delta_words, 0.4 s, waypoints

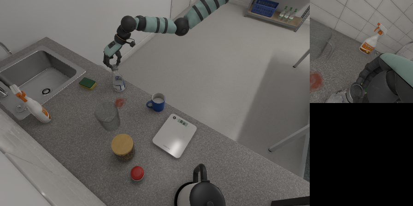R -227 644 716, -4 100 -2, -86 -5 -51, 23, tips 13 28 123, 22 66 124, 5 66 125, -11 40 66, -27 38 59. Base. Camera 1758, 1 82 57, 100 -1 0

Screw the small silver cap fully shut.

R right 12 down 32 away 6 tipaway 1 cw 14 tipright 2 close 23t504521494i499491498m500490497r500500495l500500496 B500500500
